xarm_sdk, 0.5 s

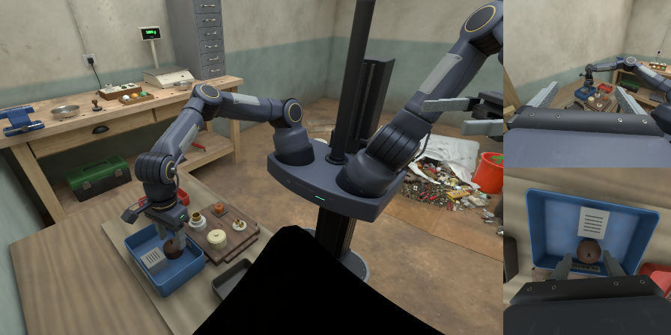R 643 -111 68, 3 1 -100, 25 -97 0, 59. L 304 327 433, 63 -77 -7, -78 -63 -7, 110. Base. Camera 816 380 591, -59 -60 -54, -71 71 -2
right.set_servo_cartesian([643.1, -111.2, 68.1, -179.9, -2.0, 14.6])
right.set_gripper_position(458)
left.set_servo_cartesian([304.0, 326.7, 433.1, -135.4, -84.4, -95.4])
left.set_gripper_position(850)
base.move(0.0, 0.0, 0.0)

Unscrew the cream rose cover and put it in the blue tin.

right.set_servo_cartesian([610.2, -82.2, 108.5, -168.3, -7.9, -43.3])
right.set_gripper_position(543)
left.set_servo_cartesian([303.7, 326.6, 433.2, -134.9, -84.3, -95.9])
